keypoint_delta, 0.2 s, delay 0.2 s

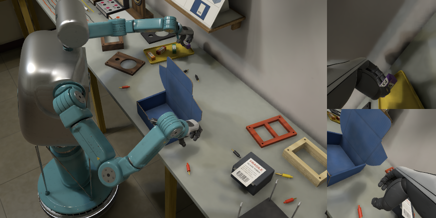R 90 1037 853, 4 100 4, 73 -6 68, 35, tips 16 22 124, 21 72 125, 4 71 125. L 121 1130 1644, 0 97 25, -83 14 -55, 18, tips 15 -28 124, 21 -61 126, 4 -61 126. Base. Camera 1969, 0 71 70, 100 1 0

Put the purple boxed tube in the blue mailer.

R500500500503500503497500497t500499500i500500500m500500500 L496493494512498508489502491t501489497i500507498m500504499 B500500500
